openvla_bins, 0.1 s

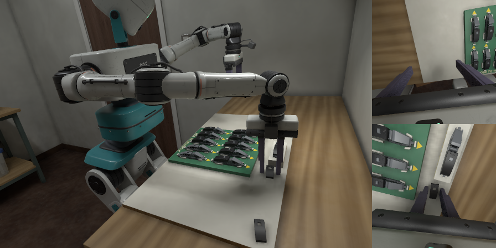R 253 134 654, 12 92 37, 93 3 -37, 34. L 230 -158 1018, 12 92 37, -47 38 -80, 128. Base. Camera 426, -12 -92 -37

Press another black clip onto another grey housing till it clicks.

128 129 128 128 128 128 0 128 128 128 128 128 128 255 128 128 128
